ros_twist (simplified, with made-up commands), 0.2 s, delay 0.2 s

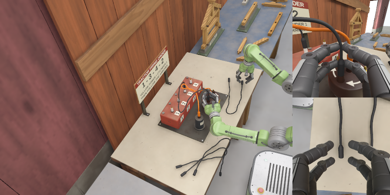R 401 -326 53, 9 1 -100, 99 14 9, 26, tips 19 -21 147, 18 21 147, -18 21 147, -18 -21 147. L 565 -40 153, 46 -89 4, -89 -46 0, 2, tips 19 8 147, 18 -10 147, -18 -12 146, -18 12 146. Base. Camera 271 1082 1423, 38 -57 -73, -90 -39 -16

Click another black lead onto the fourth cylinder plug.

right_twist: {linear: {x: 0.003, y: -0.001, z: -0.080}, angular: {x: 0.01, y: 0.02, z: -0.01}}
right_gripper: {position: 0.026}
right_thumb: {thumb_x: 0.000, thumb_y: 0.000, thumb_z: 0.000}
right_index: {index_x: 0.000, index_y: 0.000, index_z: 0.000}
right_middle: {middle_x: 0.000, middle_y: 0.000, middle_z: 0.000}
right_ring: {ring_x: 0.000, ring_y: 0.000, ring_z: 0.000}
left_twist: {linear: {x: 0.001, y: 0.000, z: 0.002}, angular: {x: 0.00, y: 0.00, z: 0.00}}
left_gripper: {position: 0.000}
left_thumb: {thumb_x: 0.000, thumb_y: 0.031, thumb_z: 0.018}
left_index: {index_x: 0.000, index_y: -0.038, index_z: 0.025}
left_middle: {middle_x: 0.000, middle_y: -0.035, middle_z: 0.023}
left_ring: {ring_x: 0.000, ring_y: 0.036, ring_z: 0.023}
cmd_vel: {linear: {x: 0.000, y: 0.000}, angular: {z: 0.00}}
